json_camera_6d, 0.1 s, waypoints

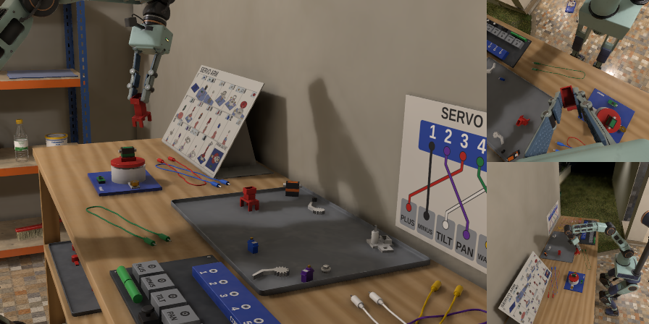R -271 -178 1629, -18 97 -15, -93 -11 36, 26. Base. Camera 540, 1 -97 -25
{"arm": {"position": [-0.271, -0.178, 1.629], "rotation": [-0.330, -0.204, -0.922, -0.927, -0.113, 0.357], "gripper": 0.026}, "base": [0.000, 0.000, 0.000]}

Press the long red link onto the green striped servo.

{"arm": {"position": [-0.286, -0.175, 1.646], "rotation": [0.044, -0.240, -0.970, -0.999, -0.009, -0.043], "gripper": 0.000}, "base": [0.000, 0.000, 0.000]}
